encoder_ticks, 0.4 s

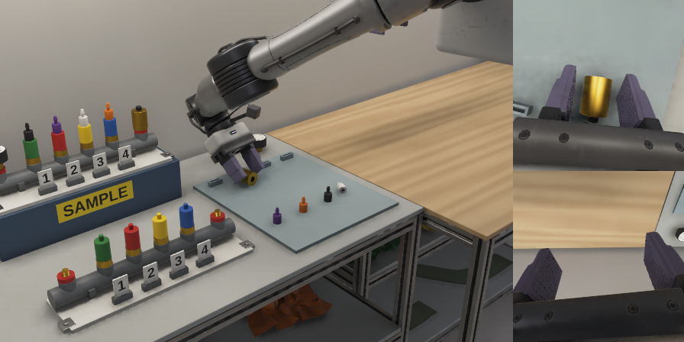R joints 72 52 -78 132 80 -96 78, 380 -202 1057, 0 0 -100, 0 100 0, 94. L joints 56 24 -89 56 95 -101 32, 460 213 799, -71 1 -71, 1 100 0, 48. Torso joints 418. Base. Camera -408 1152 1428, 60 -67 -44, -75 -66 -1
2865,2645,1163,3550,2961,960,2934,94,2687,2318,1040,2680,3125,898,2410,48,418,0,0,2048

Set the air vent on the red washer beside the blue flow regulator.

2865,2645,1163,3550,2961,960,2934,94,2681,2310,1039,2663,3120,904,2400,8,418,0,0,2048
